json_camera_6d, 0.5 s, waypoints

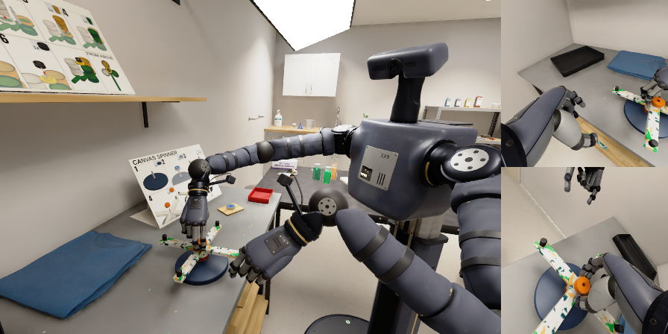R -149 226 714, -2 96 29, 4 29 -95, 39, tips 15 20 125, 24 74 126, 6 74 125, -10 39 63, -22 39 58. L -6 220 516, -32 71 63, 80 -15 58, 39, tips 15 -10 124, 15 -83 126, 6 -44 74, -10 -40 66, -22 -39 60. Camera 512, 2 -96 -28
{"right": {"position": [-0.149, 0.226, 0.714], "rotation": [0.999, 0.008, 0.044, 0.040, 0.294, -0.955], "gripper": 0.039, "thumb": [0.015, 0.020, 0.125], "index": [0.024, 0.074, 0.126], "middle": [0.006, 0.074, 0.125], "ring": [-0.010, 0.039, 0.063], "little": [-0.022, 0.039, 0.058]}, "left": {"position": [-0.006, 0.220, 0.516], "rotation": [-0.504, -0.690, 0.520, 0.802, -0.152, 0.577], "gripper": 0.039, "thumb": [0.015, -0.010, 0.124], "index": [0.015, -0.083, 0.126], "middle": [0.006, -0.044, 0.074], "ring": [-0.010, -0.040, 0.066], "little": [-0.022, -0.039, 0.060]}}

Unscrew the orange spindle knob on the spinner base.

{"right": {"position": [-0.148, 0.226, 0.713], "rotation": [0.754, 0.206, -0.624, -0.656, 0.201, -0.727], "gripper": 0.039, "thumb": [0.015, 0.020, 0.125], "index": [0.024, 0.074, 0.126], "middle": [0.006, 0.075, 0.125], "ring": [-0.010, 0.040, 0.066], "little": [-0.022, 0.039, 0.059]}, "left": {"position": [-0.005, 0.220, 0.516], "rotation": [-0.504, -0.689, 0.520, 0.802, -0.151, 0.578], "gripper": 0.038, "thumb": [0.015, -0.010, 0.124], "index": [0.015, -0.083, 0.126], "middle": [0.006, -0.044, 0.074], "ring": [-0.010, -0.040, 0.067], "little": [-0.021, -0.039, 0.059]}}
